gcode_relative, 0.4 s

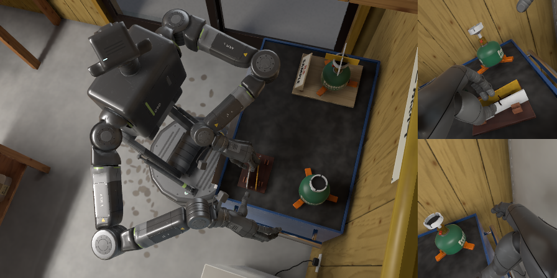R 549 -177 171, 28 71 -64, 93 -36 0, 96, tips 16 -26 115, 21 119 116, 3 119 117, -12 120 113, -28 115 94. L 423 -49 62, 35 -7 -93, -90 -32 -31, 13, tips 15 -33 124, 24 -61 125, 7 -61 125, -10 -40 66, -21 -39 60. Base. Camera 624 -323 1424, -26 21 -94, 86 50 -13

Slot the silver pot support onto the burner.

T1 G91 G1 X0.0 Y0.0 Z0.0 A0.0 B0.0 C0.0 S95.6
T2 G91 G1 X-0.3 Y0.0 Z-15.7 A0.3 B0.0 C0.0 S12.5
